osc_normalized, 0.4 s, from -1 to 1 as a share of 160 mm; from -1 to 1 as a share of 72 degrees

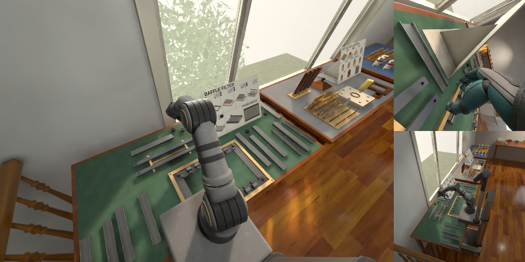R 461 -160 95, -39 0 -92, 0 -100 0, 43, tips 13 12 104, 18 67 105, 3 67 105. Base. Camera 7 120 742, 56 -33 -76, -51 -86 0

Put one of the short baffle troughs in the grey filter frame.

[0.296, -0.216, -0.191, 0.000, 0.000, 0.000, -0.07, 0.000, 0.000, 0.000, 0.000, 0.000, 0.000, 0.000, 0.000, 0.000, 0.000, 0.000, 0.000]
